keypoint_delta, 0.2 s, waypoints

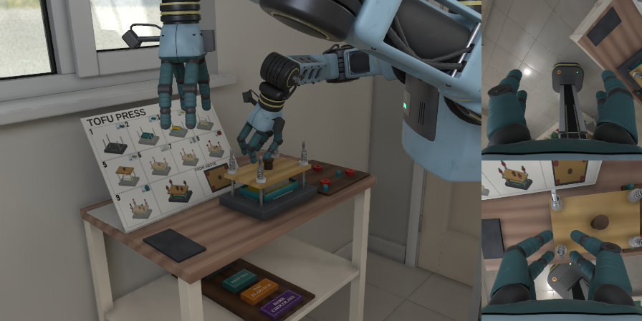R 27 323 1062, -25 92 30, 77 0 63, 24, tips 19 -20 131, 19 21 131, -19 20 131, -19 -20 131. L -89 142 705, 0 100 0, 10 0 99, 112, tips 19 66 131, 19 -66 131, -19 -66 131, -19 66 131. Base. Camera 489, -1 31 95, 100 3 0

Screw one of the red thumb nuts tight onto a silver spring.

R517457531505503489494503488t500501500i500499500m500500500r500500500 L500500500500500499500500499 B500500500
